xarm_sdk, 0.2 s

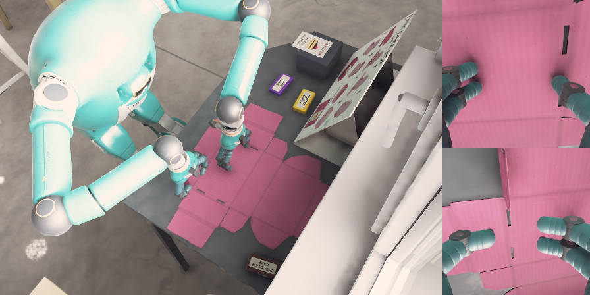R 452 -163 63, 3 17 -99, 0 99 17, 39, tips 0 -29 130, 12 28 131, -12 28 131. L 498 -13 18, 0 -1 -100, 13 99 -1, 77, tips 0 47 145, 12 -48 146, -12 -46 146. Base. Camera 916 -529 1185, -35 38 -86, 84 53 -11
right.set_servo_cartesian([452.0, -163.1, 63.1, 170.3, 1.7, 179.9])
right.set_gripper_position(265)
right.move_thumb(0.0, -29.0, 129.6)
right.move_index(11.5, 27.5, 130.7)
right.move_middle(-11.5, 27.5, 130.7)
left.set_servo_cartesian([498.3, -13.0, 18.4, -179.4, 0.3, 172.6])
left.set_gripper_position(520)
left.move_thumb(0.0, 47.4, 144.9)
left.move_index(11.5, -48.0, 146.0)
left.move_middle(-11.5, -45.7, 146.0)
base.move(0.0, 0.0, 0.0)

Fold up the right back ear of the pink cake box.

right.set_servo_cartesian([501.5, -183.6, 61.2, 169.1, 0.8, 179.9])
right.set_gripper_position(264)
right.move_thumb(0.0, -28.2, 129.9)
right.move_index(11.5, 27.4, 130.8)
right.move_middle(-11.5, 27.4, 130.8)
left.set_servo_cartesian([498.6, -10.4, 7.4, -180.3, 0.0, 172.8])
left.set_gripper_position(500)
left.move_thumb(0.0, 45.8, 145.3)
left.move_index(11.5, -45.6, 146.1)
left.move_middle(-11.5, -44.5, 146.2)
